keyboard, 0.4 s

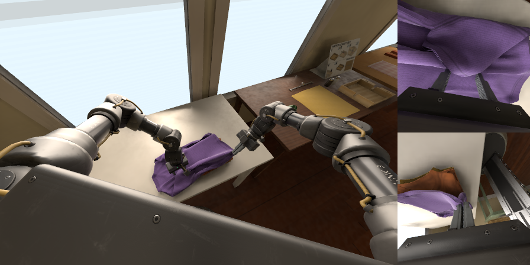R 198 653 336, -56 77 -32, 44 -6 -90, 3. L -114 770 276, 0 100 0, -87 0 -50, 57. Base. Head 14 54. Camera 788, 0 81 58, 100 0 0

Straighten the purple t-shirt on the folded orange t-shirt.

L> d1 s1 q1 x10
